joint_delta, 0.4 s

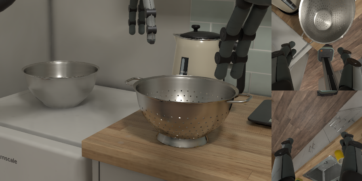R joints 57 0 59 0 -116 -90, 657 -238 1162, 0 0 -100, 0 100 0, 126, tips 0 -75 146, 12 74 147, -12 74 147. L joints 56 0 61 0 -115 87, 659 238 1157, 3 1 -100, -4 -100 -1, 116, tips 0 67 146, 12 -66 147, -12 -66 147. Torso joints 885. Camera 401 -628 1271, 26 93 -27, 96 -26 2

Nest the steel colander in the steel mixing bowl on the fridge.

R500500501500500500500 L397487645460570315473t500488500i500517500m500517500
